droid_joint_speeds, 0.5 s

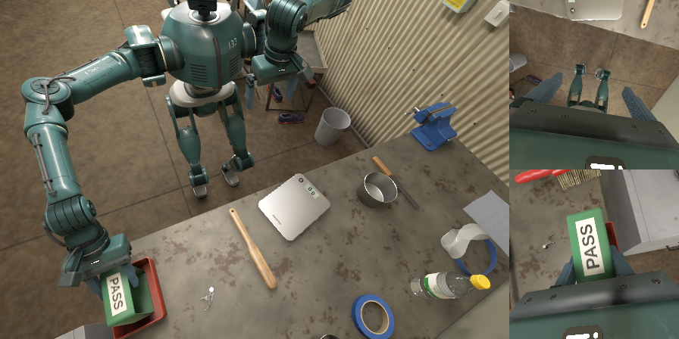R joints 112 50 -121 60 105 -50 7, 673 -445 139, 59 0 -81, 0 -100 -1, 54. L joints 138 16 -105 80 -45 98 -119, 414 45 328, 0 0 -100, 0 -100 0, 110. Torso joints 361. Camera 810 -242 765, -41 30 -86, 43 90 11

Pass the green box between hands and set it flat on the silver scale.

[0.11, -0.03, 0.07, -0.04, 0.00, -0.17, -0.01, 0.60, 0.00, 0.00, 0.00, 0.00, 0.00, 0.00, 0.00, 0.00, 0.000]
